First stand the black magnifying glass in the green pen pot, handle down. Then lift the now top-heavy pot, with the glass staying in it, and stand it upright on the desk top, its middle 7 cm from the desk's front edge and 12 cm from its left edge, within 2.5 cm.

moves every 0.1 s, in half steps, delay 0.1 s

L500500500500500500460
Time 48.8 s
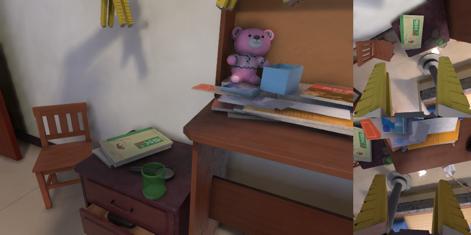C523 R540490367500600500570500429110e544423281 L445499462500600500570500429110e361455447

L501508498500500500460
L503518495500502500460
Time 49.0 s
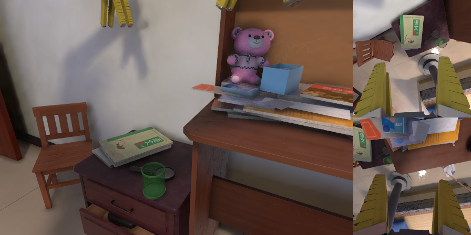C523 R540490367500600500570500429110e544423281 L445499462500600500570500429110e361455447

L506540487502506497500
L511562481506510495460
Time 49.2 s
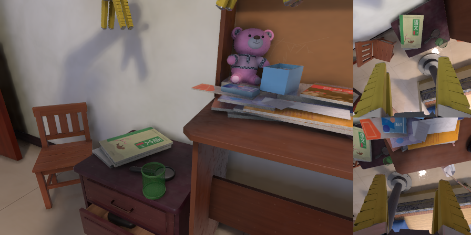C523 R540490367500600500570500429110e544423281 L445502461500600500570500428105e361456447

L517584473507514493460
L520598468508518491463e495580465
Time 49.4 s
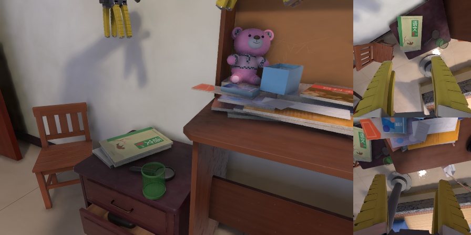C523 R540490367500600500570500429110e544423281 L446507459502600502567500426088e360461445

L519606465508520488500
L521606463509520487500
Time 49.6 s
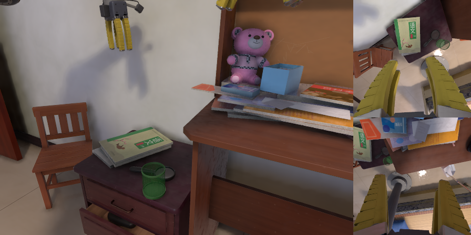C523 R540490367500600500570500429110e544423281 L449520455506600505561500421059e360469442

L522604464509520487500
L525606461509522487500
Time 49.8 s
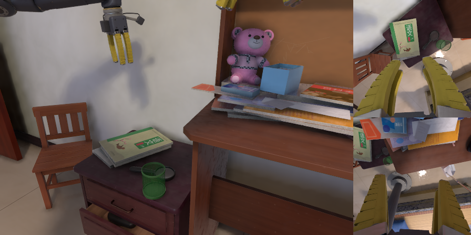C523 R540490367500600500570500429110e544423281 L451531451511599507555500417051e359477437

L523606463509522487500
L522606462507520486500
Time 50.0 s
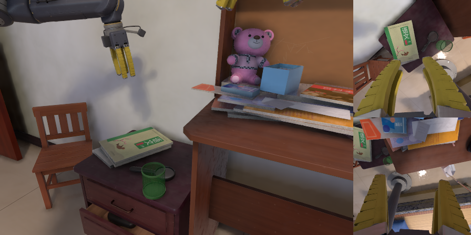C523 R540490367500600500570500429110e544423281 L454543447516598509548500412051e359485433

L521606463505520486500
L522606464505520486500
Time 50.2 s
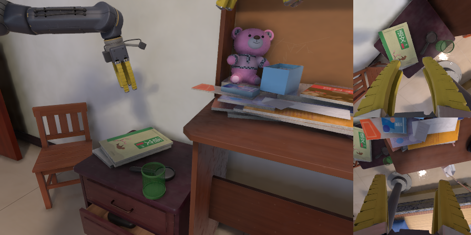C523 R540490367500600500570500429110e544423281 L456554443521597509542500409051e358491428

L522606464507520486500
L519606465506520485500
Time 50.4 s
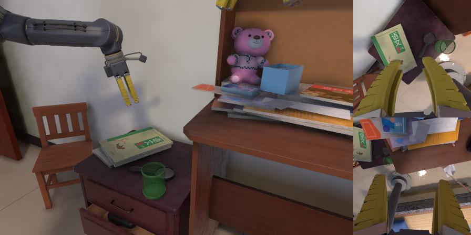C523 R540490367500600500570500429110e544423281 L458565439526596509535499406051e358497423

L519606465506522485500
L519608469505520486500
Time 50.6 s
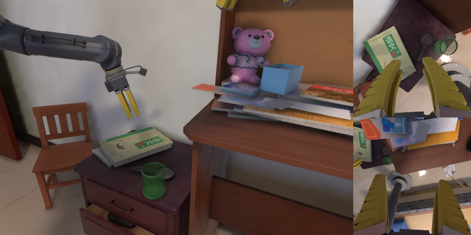C523 R540490367500600500570500429110e544423281 L460577436532594509527500404051e358502418

L519608469503520485500
L518608471503520485500
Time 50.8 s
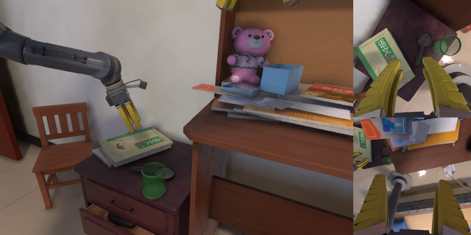C523 R540490367500600500570500429110e544423281 L462588432537593507520500402051e359506413

L515610474503520485500
L513612475501520484500
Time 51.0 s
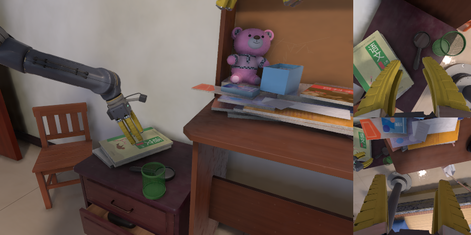C523 R540490367500600500570500429110e544423281 L464600429542591505512500401051e362509409

L509600484502516487500
L506586492501512491500
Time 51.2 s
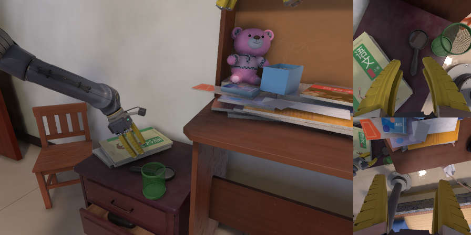C523 R540490367500600500570500429110e544423281 L466612426547588502505499400051e367512405

L504562498501506496500
L502540501
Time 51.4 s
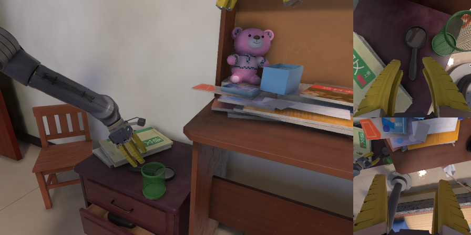C523 R540490367500600500570500429110e544423281 L466620425550587500501499400051e374513401

L501520503
L500510500
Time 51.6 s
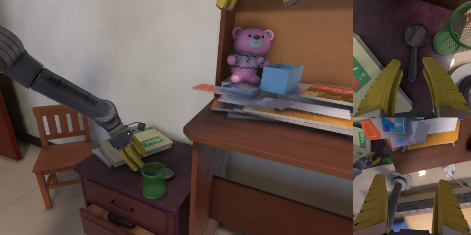C523 R540490367500600500570500429110e544423281 L466623425550587500501499400051e378514398

hold
hold
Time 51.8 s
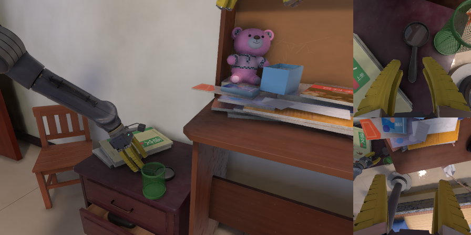C523 R540490367500600500570500429110e544423281 L466624426550587500501500400051e380514397

hold
L503508502500500500460
L503514502500500500460
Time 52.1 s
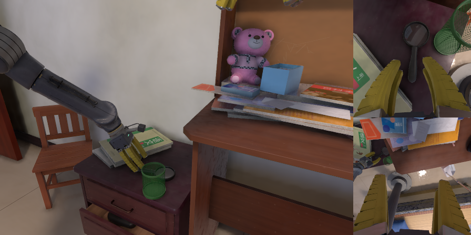C523 R540490367500600500570500429110e544423281 L466624425550587500501500400051e380514397

L504520501500500500460
L499522502
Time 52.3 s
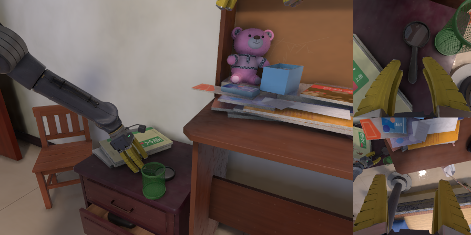C523 R540490367500600500570500429110e544423281 L467626426550587500501500400051e383514396

L500518500500500500461
L500510500
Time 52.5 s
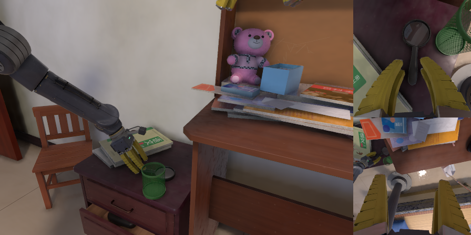C523 R540490367500600500570500429110e544423281 L467627426550586500501499400040e387514394

L502504501
L500504500502498501500
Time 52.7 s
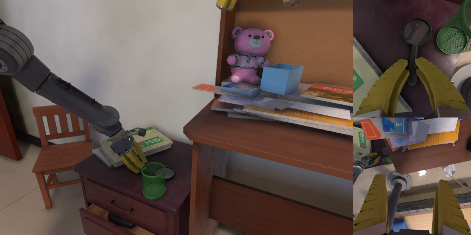C523 R540490367500600500570500429110e544423281 L467629426550586500501499400016e389514392

L497504498502496501500
L490504493500492500500
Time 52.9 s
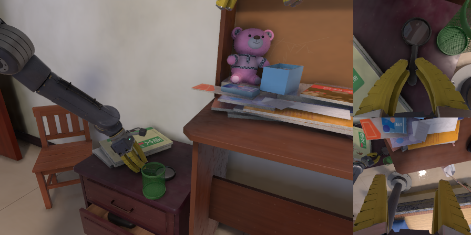C523 R540490367500600500570500429110e544423281 L467629426550587500501500400014e390514392

L483506486500486500500
L474508477500480500500
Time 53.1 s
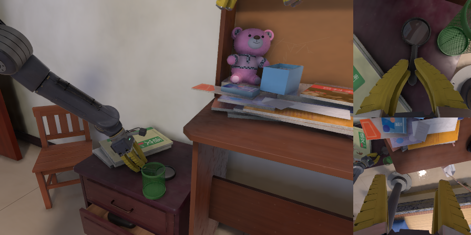C523 R540490367500600500570500429110e544423281 L467629426550587502503500400010e387515393

L464508471500478500500
L458508466500476500500
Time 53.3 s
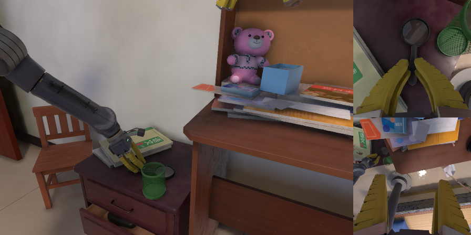C523 R540490367500600500570500429110e544423281 L465629424550587506511500401010e381516394

L449508468498476499500
L443508470498478499500
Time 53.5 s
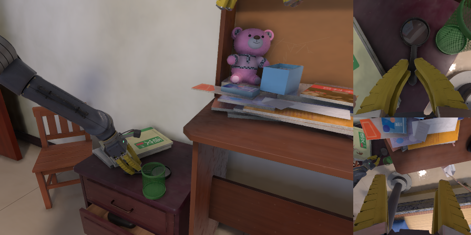C523 R540490367500600500570500429110e544423281 L461628421549587510519501402010e373518393

L433508478500482500496
L428508482
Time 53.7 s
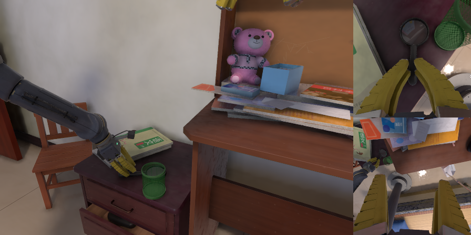C523 R540490367500600500570500429110e544423281 L456628419548586514527500404010e365521389

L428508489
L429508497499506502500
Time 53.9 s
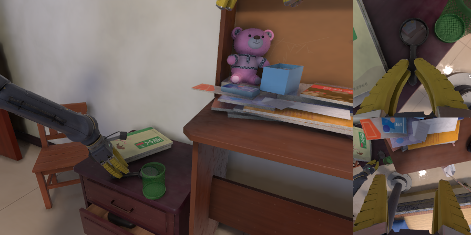C523 R540490367500600500570500429110e544423281 L449628417548586516531500405009e357523386

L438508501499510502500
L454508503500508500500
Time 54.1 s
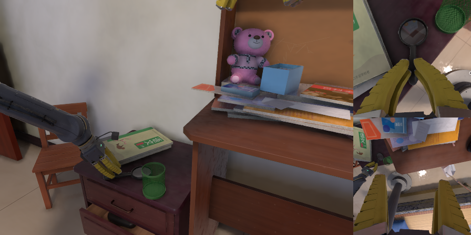C523 R540490367500600500570500429110e544423281 L442628416548586515530500404008e350523387

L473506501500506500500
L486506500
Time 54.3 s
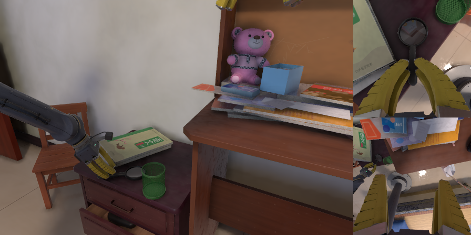C523 R540490367500600500570500429110e544423281 L437629417548586514527500404012e346521389

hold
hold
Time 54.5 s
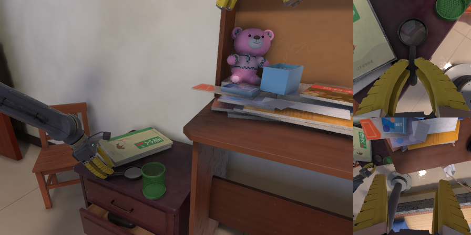C523 R540490367500600500570500429110e544423281 L436629417549586513525500403013e345521390

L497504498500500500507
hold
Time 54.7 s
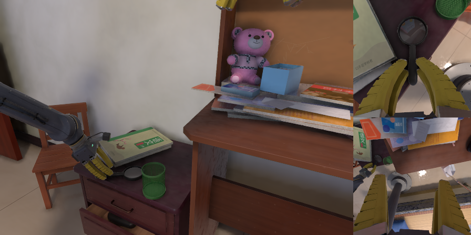C523 R540490367500600500570500429110e544423281 L435629417548587513525500403024e345521390

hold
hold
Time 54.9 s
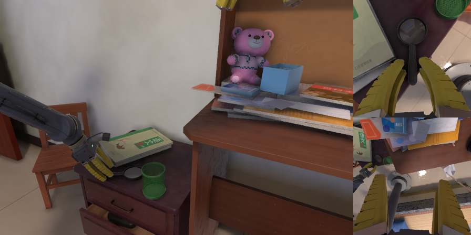C523 R540490367500600500570500429110e544423281 L435629417548587513525500403036e345521390

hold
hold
